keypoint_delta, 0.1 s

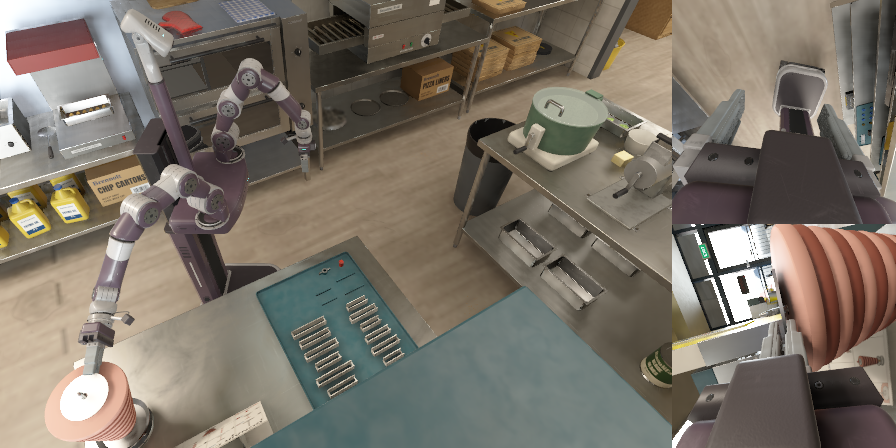R -674 1087 432, 10 20 -97, -1 98 20, 9. L -139 1169 1422, 0 100 0, -1 0 -100, 94. Base. Camera 1398, 0 75 67, 100 0 0

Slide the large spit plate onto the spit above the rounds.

R497489511501516500500524508 L500500500500500500500500500 B500500500
